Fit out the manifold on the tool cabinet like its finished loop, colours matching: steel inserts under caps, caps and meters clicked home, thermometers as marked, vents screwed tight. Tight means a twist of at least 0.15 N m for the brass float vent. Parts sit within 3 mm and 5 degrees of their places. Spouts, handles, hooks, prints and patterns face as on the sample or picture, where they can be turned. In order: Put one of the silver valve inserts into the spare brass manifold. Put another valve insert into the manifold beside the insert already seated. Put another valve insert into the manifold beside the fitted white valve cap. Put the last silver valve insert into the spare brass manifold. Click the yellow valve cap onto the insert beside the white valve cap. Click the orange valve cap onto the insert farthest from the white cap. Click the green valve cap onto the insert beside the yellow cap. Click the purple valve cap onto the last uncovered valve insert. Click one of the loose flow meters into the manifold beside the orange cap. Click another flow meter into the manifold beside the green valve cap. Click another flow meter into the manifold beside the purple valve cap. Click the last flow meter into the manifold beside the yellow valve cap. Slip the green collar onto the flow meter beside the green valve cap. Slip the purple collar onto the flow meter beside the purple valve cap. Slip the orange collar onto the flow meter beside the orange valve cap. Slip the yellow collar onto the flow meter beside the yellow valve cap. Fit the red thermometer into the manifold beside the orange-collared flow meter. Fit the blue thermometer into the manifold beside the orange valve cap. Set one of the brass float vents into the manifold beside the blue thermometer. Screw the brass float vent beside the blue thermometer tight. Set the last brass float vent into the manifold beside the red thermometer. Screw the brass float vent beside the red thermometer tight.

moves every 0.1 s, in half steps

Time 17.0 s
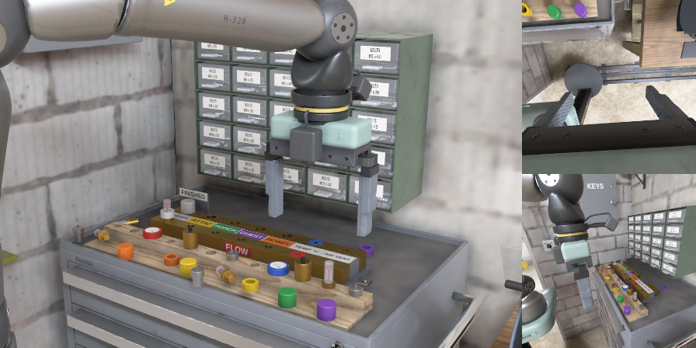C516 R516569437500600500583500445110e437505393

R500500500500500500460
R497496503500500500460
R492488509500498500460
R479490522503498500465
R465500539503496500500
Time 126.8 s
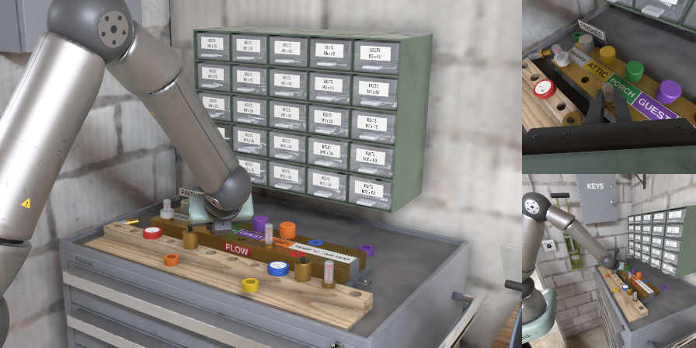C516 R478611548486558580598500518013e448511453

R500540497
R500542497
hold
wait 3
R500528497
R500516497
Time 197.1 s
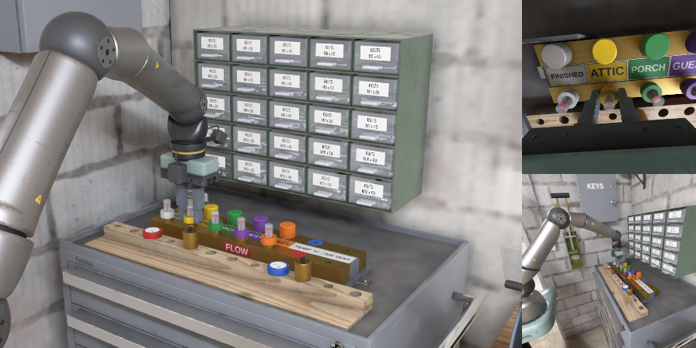C516 R465612556500600500582500442027e437520477

R499510502
R499510502
R499506502
R500502500
R500500500
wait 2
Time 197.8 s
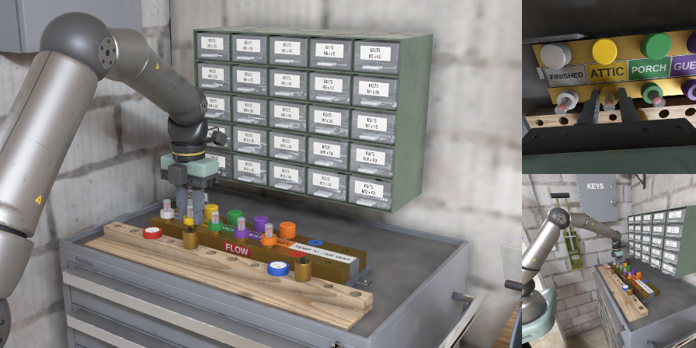C516 R465613556500600500582500442027e437520477

R499500502500500500509
hold
hold
hold
R500492500
R498482499
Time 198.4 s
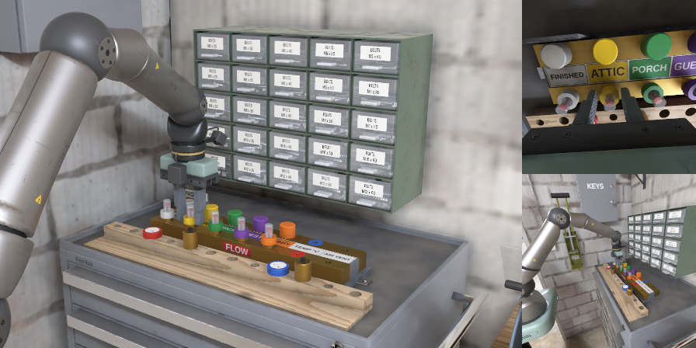C516 R465612556500600500582500442036e437520477

R491474492
R477474484
R459484474
R442500467
R435510475500500500515
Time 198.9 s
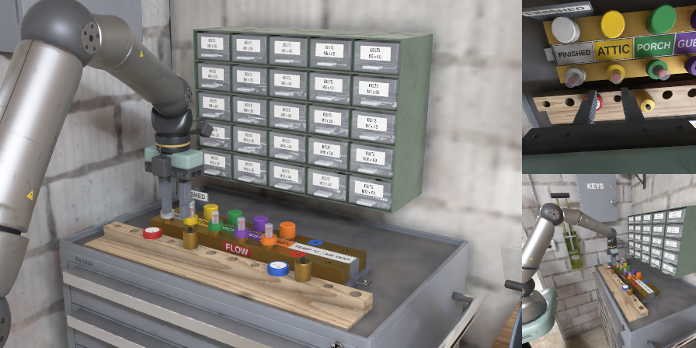C516 R456608551500600500582500442036e432514471

R441512490
R456516503
R475520505
R491516505
hold
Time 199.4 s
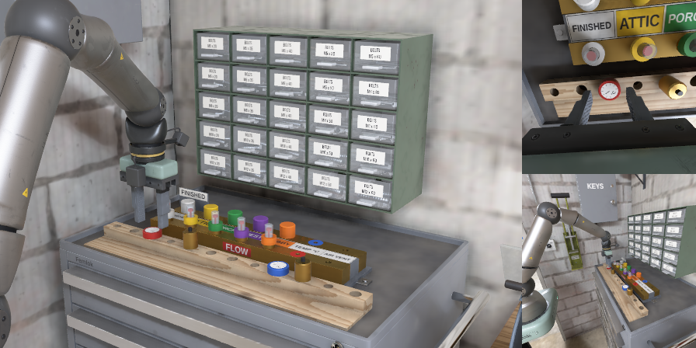C516 R446612550500600500582500443051e428514471

hold
hold
R501508498
R503516497502498501500
R501520498
R500520500500500500500
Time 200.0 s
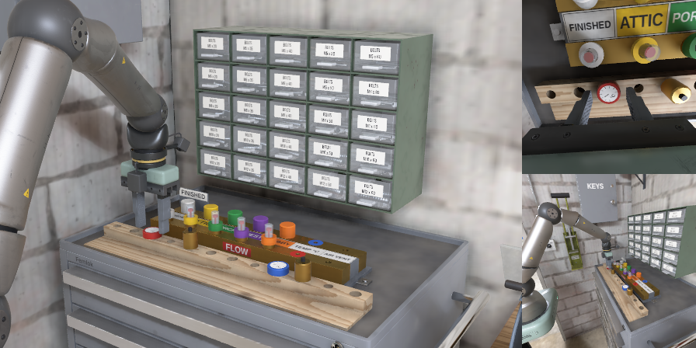C516 R447615550499600501582501443051e429514471

R500516500
R501510498
R500504500
hold
R500500500500500500497
